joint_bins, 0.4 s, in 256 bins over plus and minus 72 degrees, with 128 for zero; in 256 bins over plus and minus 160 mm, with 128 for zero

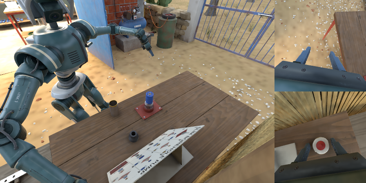R joints 47 72 -72 58 -111 42 46, 461 -681 28, 32 -35 -88, -74 -67 0, 69. L joints 57 70 -57 100 -124 74 53, 533 440 196, 47 20 -86, 40 -91 1, 64. Torso joints 440. Base. Camera 603 -638 725, -14 71 -69, 98 18 -1

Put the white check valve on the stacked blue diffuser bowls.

128 127 128 127 128 127 128 98 128 128 128 128 128 128 128 148 128 128 128 128
